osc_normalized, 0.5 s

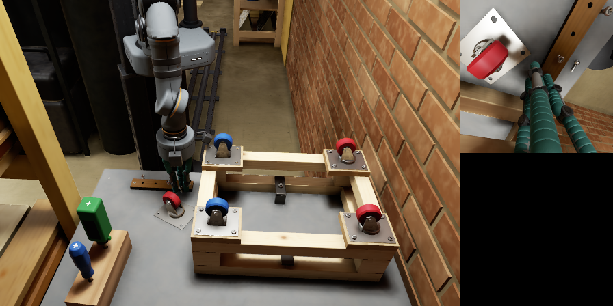R 520 -91 28, 0 0 -100, -76 -65 0, 21. Base. Camera 1233 -269 775, -69 33 -65, 42 91 1

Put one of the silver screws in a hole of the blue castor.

[0.000, 0.000, 0.000, 0.000, 0.000, 0.000, 1.00, 0.000, 0.000, 0.000]
